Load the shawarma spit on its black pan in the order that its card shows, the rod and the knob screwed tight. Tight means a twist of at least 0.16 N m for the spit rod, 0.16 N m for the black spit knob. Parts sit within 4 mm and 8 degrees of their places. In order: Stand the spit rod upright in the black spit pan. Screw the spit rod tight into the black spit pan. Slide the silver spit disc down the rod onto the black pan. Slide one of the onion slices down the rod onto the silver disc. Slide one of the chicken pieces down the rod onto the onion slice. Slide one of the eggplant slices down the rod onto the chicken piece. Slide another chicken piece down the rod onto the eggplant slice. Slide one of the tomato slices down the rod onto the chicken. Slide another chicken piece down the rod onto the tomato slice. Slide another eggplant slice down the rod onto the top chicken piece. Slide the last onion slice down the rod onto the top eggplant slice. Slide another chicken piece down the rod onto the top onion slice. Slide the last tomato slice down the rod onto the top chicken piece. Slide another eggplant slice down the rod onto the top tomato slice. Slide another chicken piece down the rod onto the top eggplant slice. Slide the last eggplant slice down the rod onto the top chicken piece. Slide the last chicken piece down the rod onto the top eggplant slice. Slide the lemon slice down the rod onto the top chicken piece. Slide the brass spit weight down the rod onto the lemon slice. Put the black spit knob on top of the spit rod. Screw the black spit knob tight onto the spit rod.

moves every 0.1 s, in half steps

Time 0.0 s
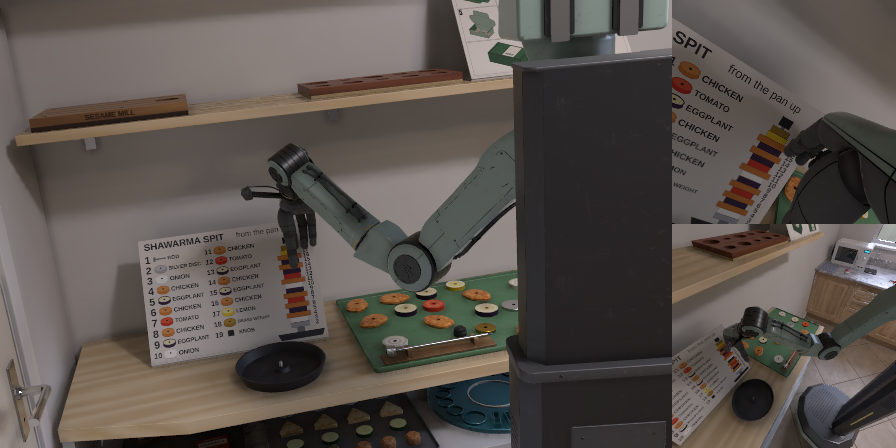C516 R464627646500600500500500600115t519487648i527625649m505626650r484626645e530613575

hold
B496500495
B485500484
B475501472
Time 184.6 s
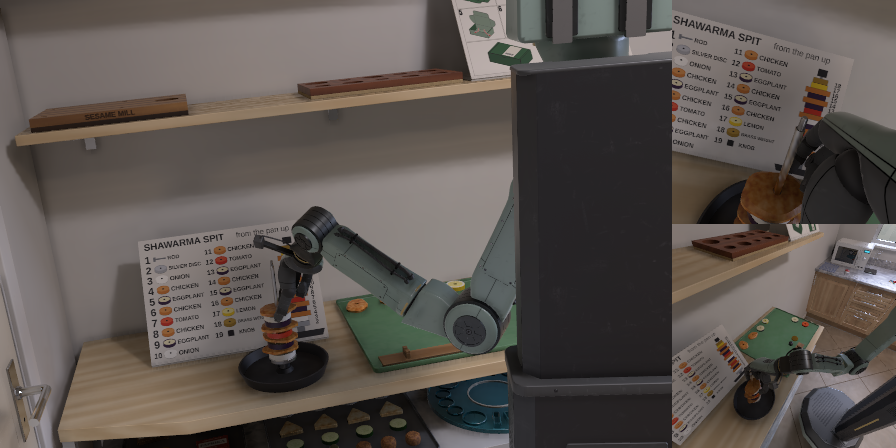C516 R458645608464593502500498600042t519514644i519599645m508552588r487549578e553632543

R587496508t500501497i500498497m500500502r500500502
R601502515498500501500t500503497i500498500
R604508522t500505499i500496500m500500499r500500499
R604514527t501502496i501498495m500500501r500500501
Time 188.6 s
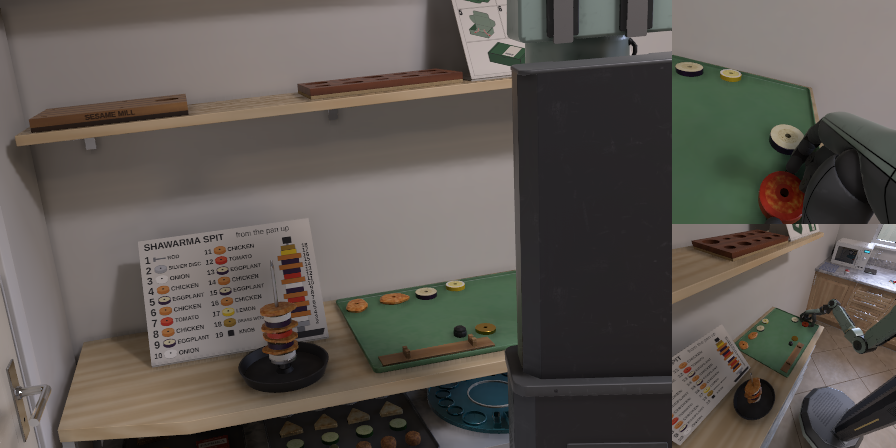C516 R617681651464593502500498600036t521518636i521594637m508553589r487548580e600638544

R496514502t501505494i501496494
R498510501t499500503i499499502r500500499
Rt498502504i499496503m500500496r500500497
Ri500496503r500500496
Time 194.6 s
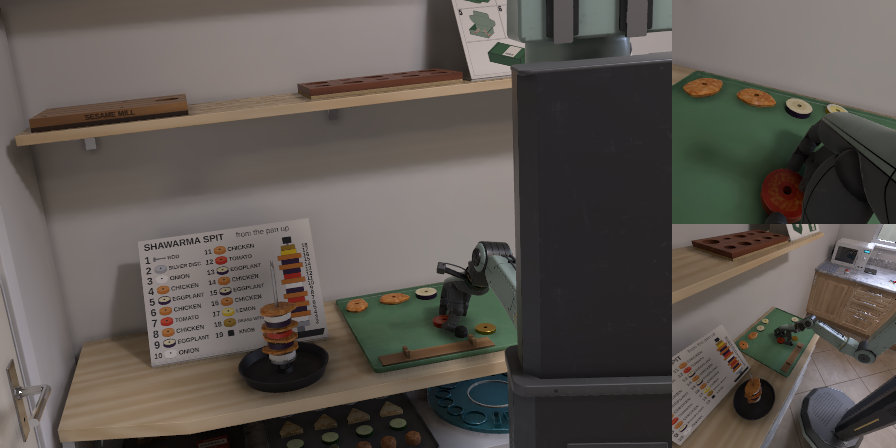C516 R548683654464593502500497600031t522522630i521592632m508553590r487548579e587639538

R500506500t499501504i500497503m500500498r500500498
Rt499502504i500496502m500499496r500500496
Rt499503501i501495498
Rt499503499m500500496r500500496
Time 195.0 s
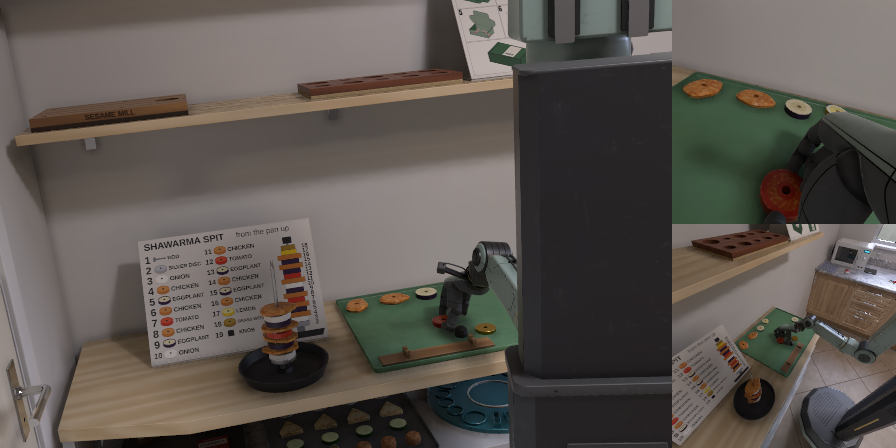C516 R548682654464593503500497600030t522522632i521590634m508552586r487548576e587639538

Rm500500496r500500497
R500500500m500500496r500500497
R502484499m500500496r500501497
R498456496
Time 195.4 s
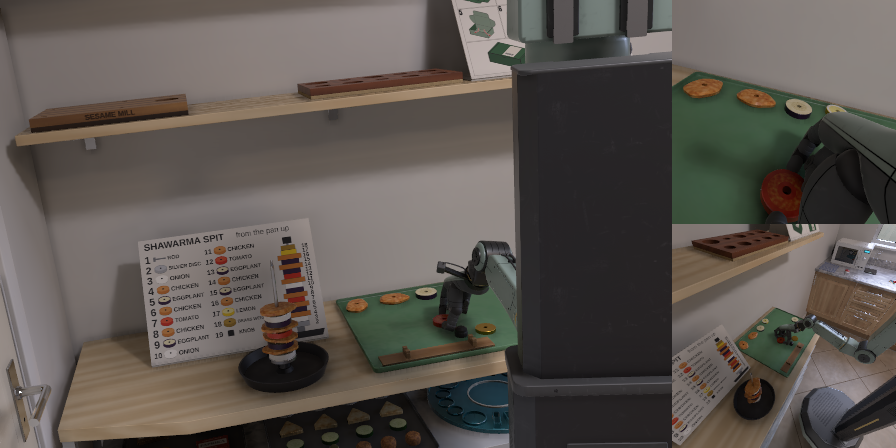C516 R548681654464593503500497600029t521522632i522589633m508552581r487549572e587639538

R492428490i500497499m500500496r500501497
R468422481
R443426471
R428432467t501503499m500502499r500502499
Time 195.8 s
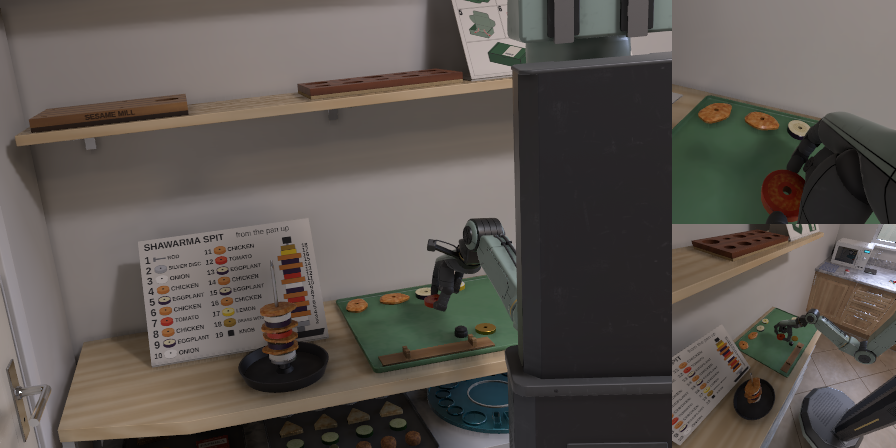C516 R543667650464593503501497600029t521523632i522589632m508552578r487550569e586639538

R424434466
R421434465
R422436463
R423436465
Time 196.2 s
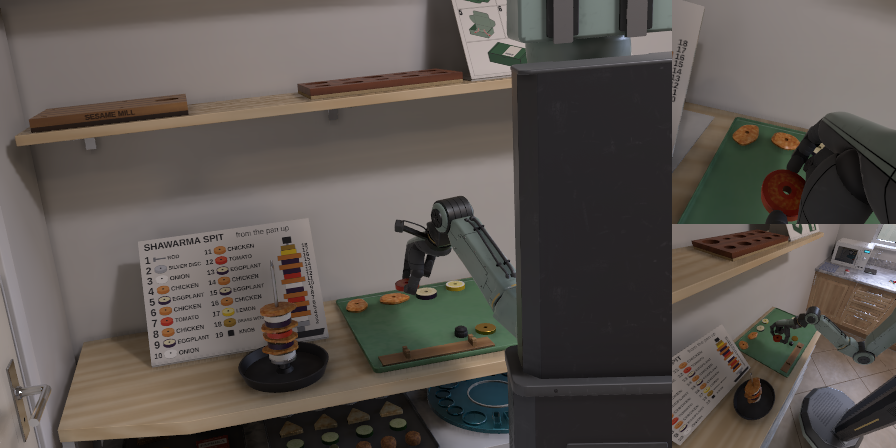C516 R524651642465594504501496600029t522523631i522589632m508554577r487551569e582639540

R423436465
R423436465
R423436465
R423434465
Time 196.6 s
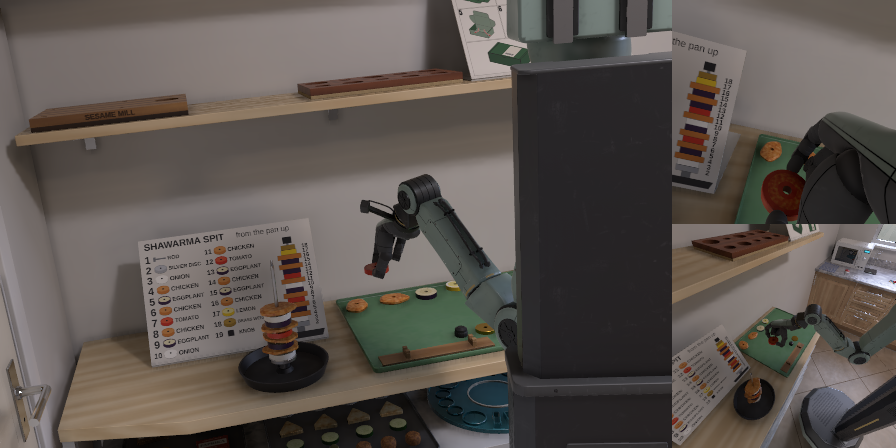C516 R507637634465593504501496600029t522523631i522589632m508554577r487551569e574637546

R423436465
R423436465498498501500
R423438465
R419444462
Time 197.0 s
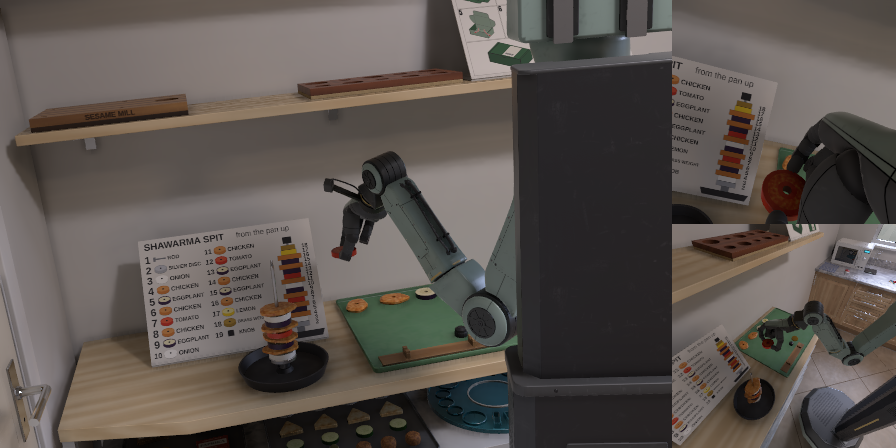C516 R490623625464593503501497600029t522523631i522589632m508554577r487551569e560632552

R414452459
R412464458
R409476457
R409492457
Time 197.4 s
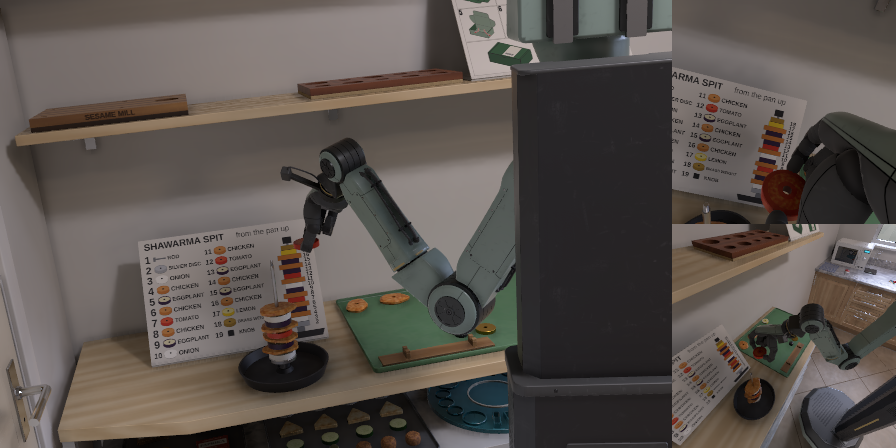C516 R470614616465594503500497600029t522523631i522589632m508554577r487551569e545626553

R414502458
R433504467
R457504479
R481502490
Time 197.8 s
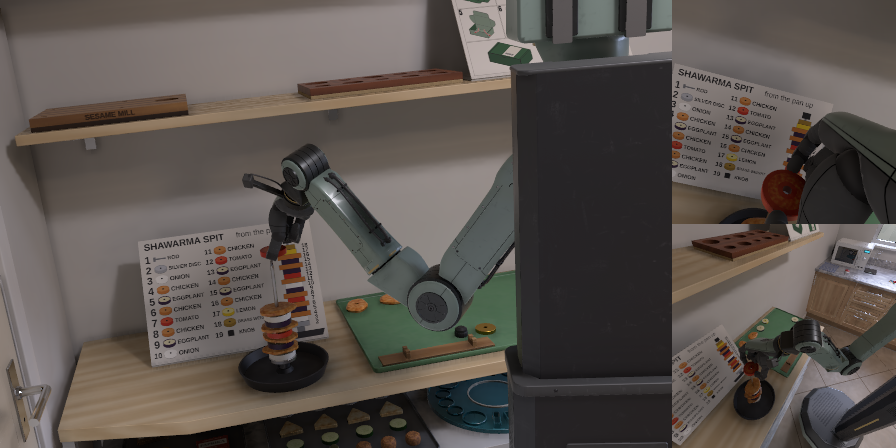C516 R455615609465594503500497600029t522523631i522589632m508554577r487551569e537622550

R497500497
hold
R500500500
hold
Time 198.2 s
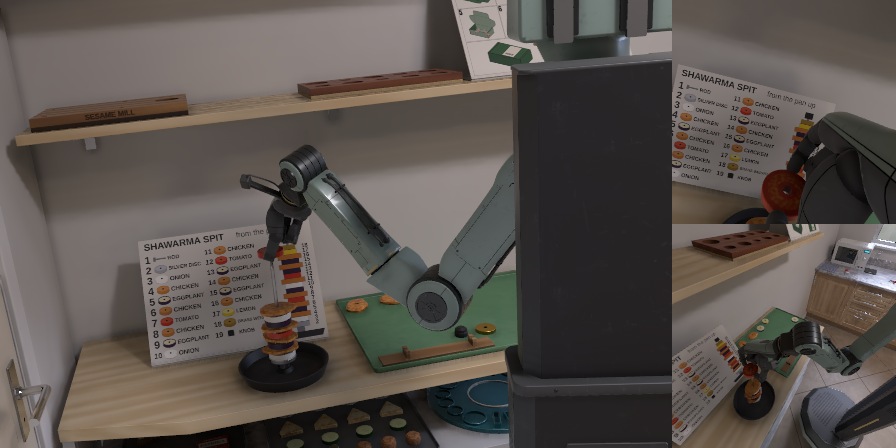C516 R454615608464593503500497600029t522523631i522589632m508554577r487551569e537622550

R500508500
R497516499
R497524499
R500528500
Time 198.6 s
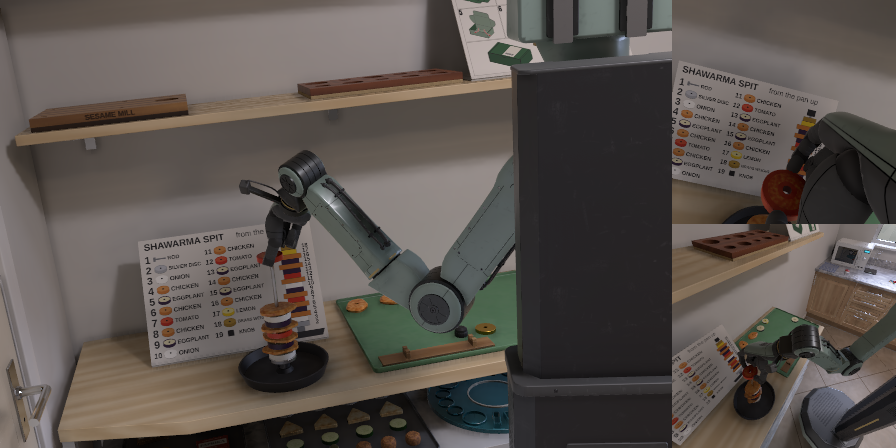C516 R454619608464593503500497600029t522523631i522589632m508554577r487551569e538623549

R501522502
R502508504
R503502501
R503502497i500498499
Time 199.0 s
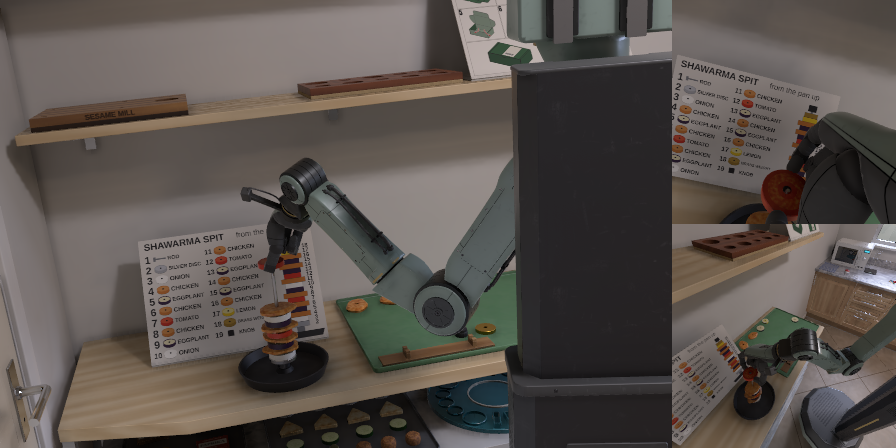C516 R454621609464593503500497600029t522523631i522589632m508554577r487551569e540624549

R500502496
R495500498
R496508500
R500518500
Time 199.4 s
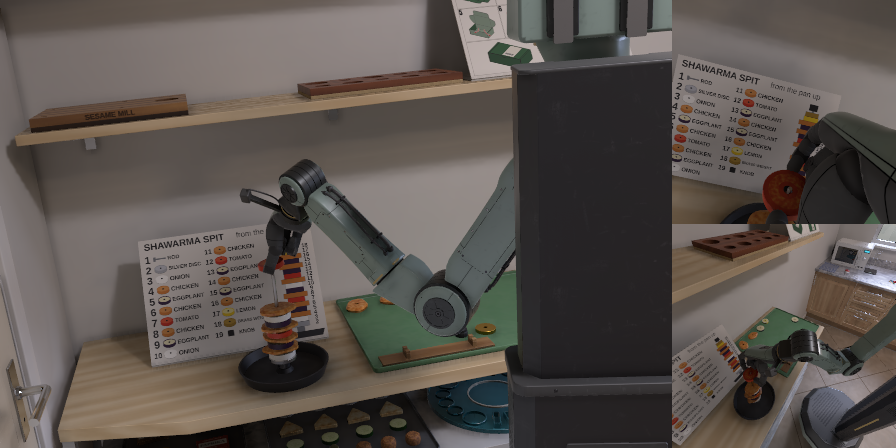C516 R454622608464593503500497600029t521524631i522589632m508554577r487551569e540624548

R503540501
R502562499
R500574500
R500572500
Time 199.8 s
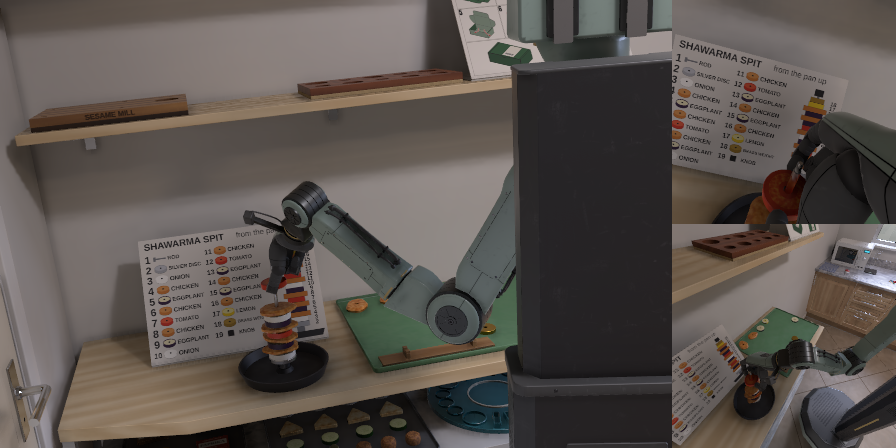C516 R454635608465593502500497600029t522524631i522589632m508554577r487551569e545628546

R502558499
R502538499t501502499
R500518500t500501500i500499500
R500502500t500500501i500500501
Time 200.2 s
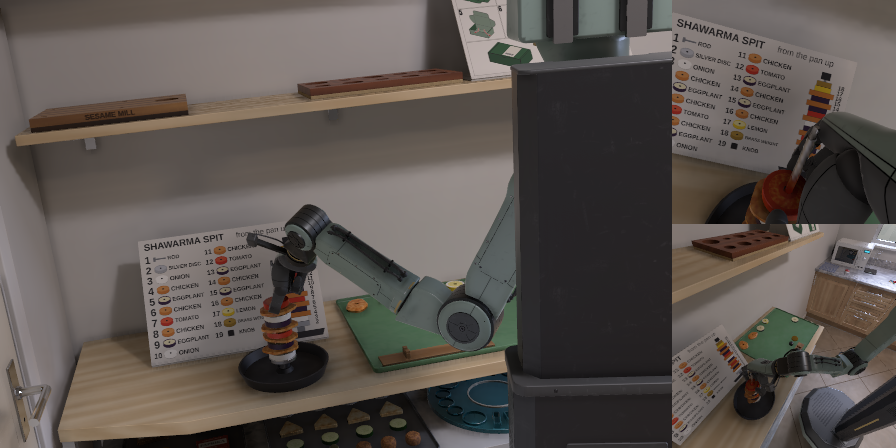C516 R454644608464593503500497600029t522524631i522589632m508554577r487551569e549630544

R500494500t500499501i500501501
R500494500t498499502i499501502
R500496500t498499502i499501503
Rt498498505i499502505
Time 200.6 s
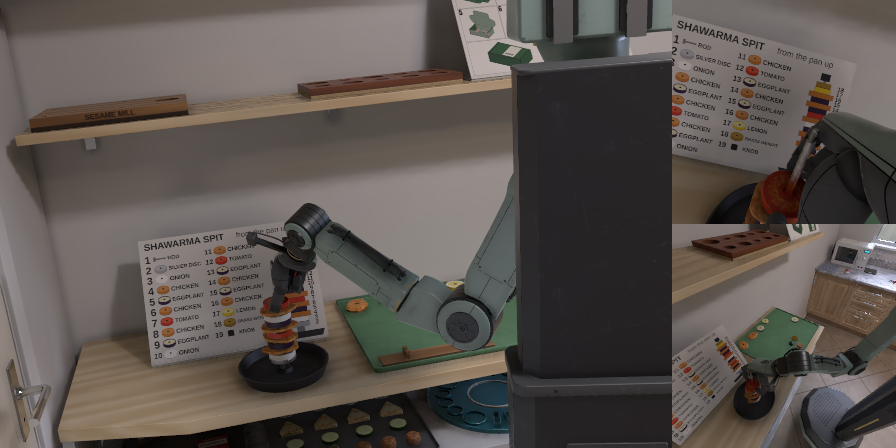C516 R454643608464593503500497600031t520522633i521591635m508554577r487551569e549630544

Rt498497507i499503507
hold
Rt499498503i500502503m500499504r500499503
R506498500t500498501i499502501m500498508r500499506
